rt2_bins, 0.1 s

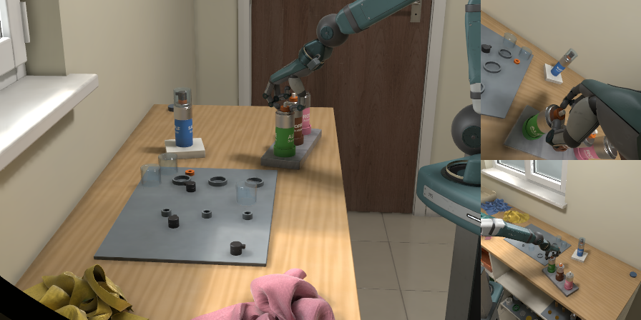R 322 -381 935, 0 0 -100, 54 -84 0, 16, tips 18 23 106, 18 64 107, 6 45 63. Base. Camera 1145 991 1411, -42 -83 -35, -89 46 -1

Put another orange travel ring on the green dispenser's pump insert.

0 128 128 132 128 128 128 192 127 128 128 128 128 128 128 127 130 128 128 128
